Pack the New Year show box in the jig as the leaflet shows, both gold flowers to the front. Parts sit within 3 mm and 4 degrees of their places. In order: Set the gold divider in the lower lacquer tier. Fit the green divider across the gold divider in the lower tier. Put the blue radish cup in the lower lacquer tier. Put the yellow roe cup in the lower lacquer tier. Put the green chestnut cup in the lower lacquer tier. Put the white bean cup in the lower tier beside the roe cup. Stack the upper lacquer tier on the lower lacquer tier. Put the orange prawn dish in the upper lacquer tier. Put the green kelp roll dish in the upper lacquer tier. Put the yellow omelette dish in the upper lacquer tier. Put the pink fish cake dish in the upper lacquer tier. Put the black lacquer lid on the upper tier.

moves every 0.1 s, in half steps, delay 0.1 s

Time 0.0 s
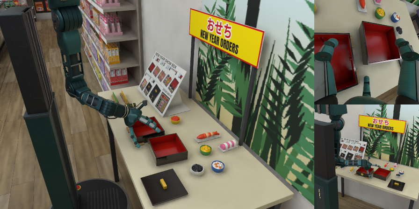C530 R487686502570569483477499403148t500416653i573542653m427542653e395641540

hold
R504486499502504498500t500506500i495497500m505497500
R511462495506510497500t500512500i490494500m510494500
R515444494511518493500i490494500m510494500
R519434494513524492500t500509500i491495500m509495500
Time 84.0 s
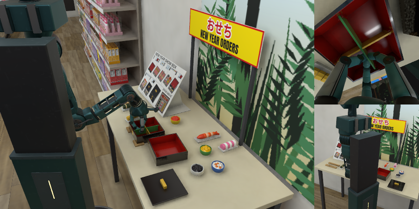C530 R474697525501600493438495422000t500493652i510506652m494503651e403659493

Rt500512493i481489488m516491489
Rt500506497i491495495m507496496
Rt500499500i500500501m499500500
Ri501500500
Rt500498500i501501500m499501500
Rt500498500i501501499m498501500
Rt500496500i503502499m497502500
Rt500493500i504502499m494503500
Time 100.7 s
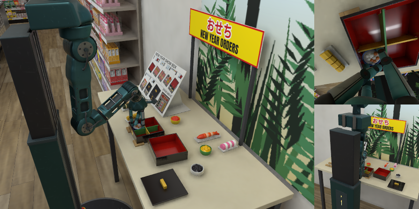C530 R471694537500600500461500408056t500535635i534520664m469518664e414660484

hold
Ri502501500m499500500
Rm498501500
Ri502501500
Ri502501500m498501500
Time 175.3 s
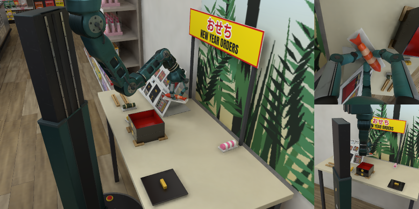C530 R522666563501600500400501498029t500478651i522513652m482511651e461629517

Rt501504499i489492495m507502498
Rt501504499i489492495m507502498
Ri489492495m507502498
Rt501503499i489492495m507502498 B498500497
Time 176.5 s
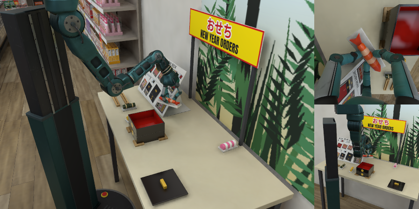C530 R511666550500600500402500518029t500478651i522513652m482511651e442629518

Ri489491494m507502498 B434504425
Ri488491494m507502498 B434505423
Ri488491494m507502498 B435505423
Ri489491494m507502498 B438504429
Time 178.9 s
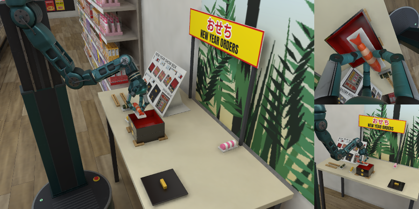C530 R474667531500600500424501565030t500478651i522513651m482511651e398628538

R565522497i489491495m507502499
R559518498i489491495m507502498
R545514498t501503499i489491495m507502498
R524506499t501503499i489490495m507502498
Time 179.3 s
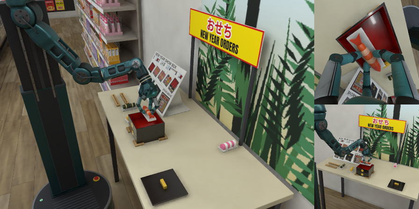C530 R487672531500600500424500565029t500478651i522513652m482511652e408621538

Rt501503499i489490495m507502498
Ri489490494m507502498
Ri489490494m507502498
R498504500t501504499i489490495m507502498
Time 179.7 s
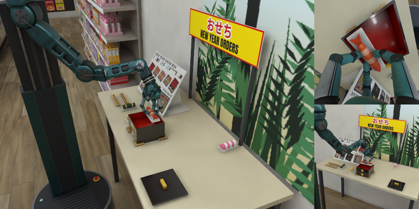C530 R490672531500600500424500565029t500478651i522513652m482511651e411619538

R498518500t501504499i489491495m507502498
R496532499t501504499i489491495m507502498
R494538499i489490494m507502498
R496536497500502500500i489490494m507502498
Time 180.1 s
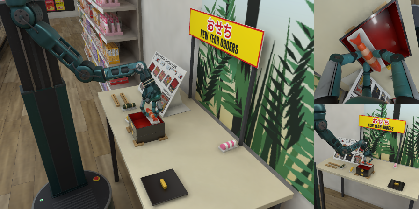C530 R490676531500600500424500565029t500478651i522513652m482511651e410620538

R498534498i489490494m507502498
R500530500i489491494m507502498
R500522500i489491494m507502498
R500514500i489491495m507502498
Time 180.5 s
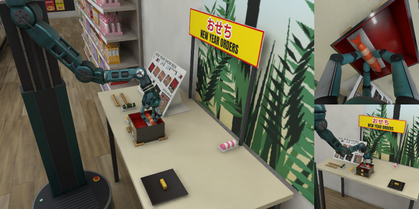C530 R489684530500600500425500566029t500478651i522513652m482511651e410620538

Ri489491495m507502498
Rt501504498i489490495m506502498
Rt501504498i489490494m506502498
Rt501504498i489490494m506502498
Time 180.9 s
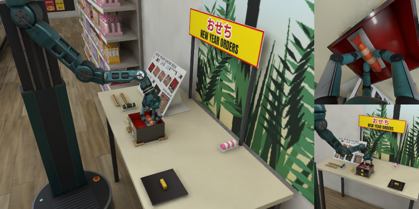C530 R489686530500600500425500566029t500478651i522513652m482511651e411619538

Rt500502499i493494497m504501499
Rt500501500i498499500m501500500
Rt500499500i501500500m499500500
Rt500498500i501501500m499501500
R500502500t500498500i501501500m498501500
Rt500498500i501501500m498501500
Rm498501500
hold
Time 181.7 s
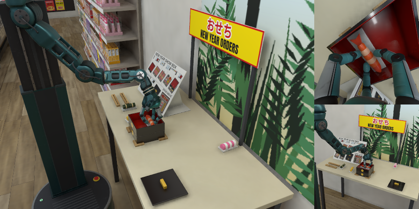C530 R489686530500600500425500566035t500475651i525515652m479512651e411619538

R498498500503500496500t500498501m498501501
R496496499506500483500t500498501i499500500m497502501
R494494497512500471500t500497501
R493492495512500467500
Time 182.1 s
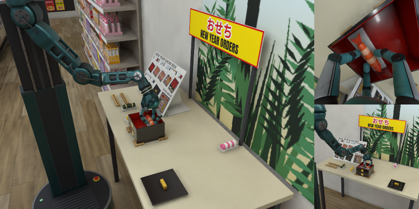C530 R489686530508600503425504566038t500473652i525515652m477513652e407622537

R494492497512500467500
R498492500512500467500
R502494500512500467500m499501500
R504494501513500465500
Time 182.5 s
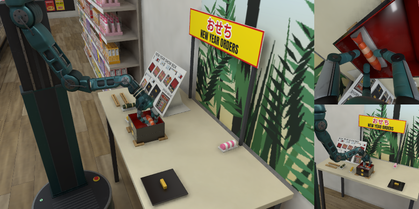C530 R489684530532594512427516567040t500472652i525514652m476514652e393630535

R506492501513500465500
R504492501514500468500
R504494503512500471500
R504498503506500483500
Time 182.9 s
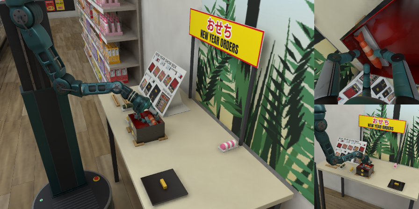C530 R491681531556580522433527569040t500472652i525514652m475514652e381634533

R506500503
hold
R502500500
hold
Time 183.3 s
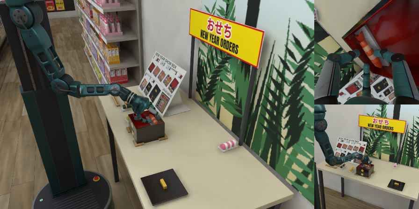C530 R492681531558579523434529569040t500472652i525514652m475514652e381634533

hold
hold
R502500500
hold
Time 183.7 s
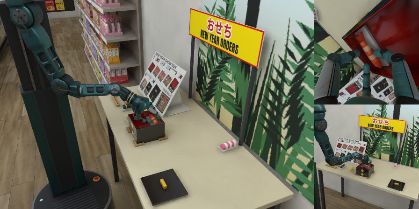C530 R492681531558579523434528569040t500472652i525514652m475514652e381634533

hold
hold
R496492497t500497500i502501500m498501500
R492482497t500495500i504502500m496502500
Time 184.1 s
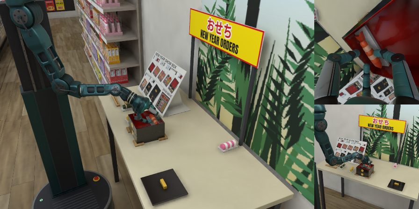C530 R492681531558579523434528569040t500472652i525514652m475514652e381634533

R488468496
R488458496
R490454497
R490456503
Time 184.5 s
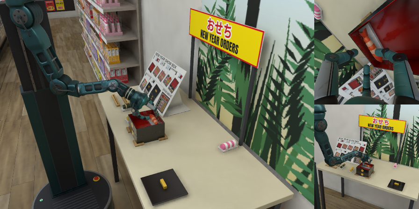C530 R490674530558579523434529569049t500467652i528516652m472516652e379635533

R478470527501504492500
R466484558502508484500
R451492584507512475500
R442492599512514471500
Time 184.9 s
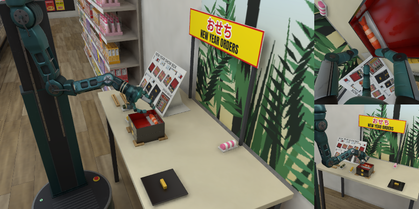C530 R484668538564574521439533573049t500467652i529517652m471516652e372636535

R437492607517514478500
R442492605521512491500
R446504604521512511500
R450520600518510533500
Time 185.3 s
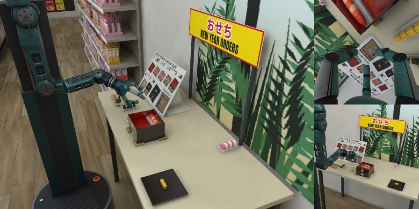C530 R471666561575563522451529582049t500467652i529517652m471516652e360638535

R458536589510510550500
R463550578502510561500
R470554571496510564500
R473552563490510563500
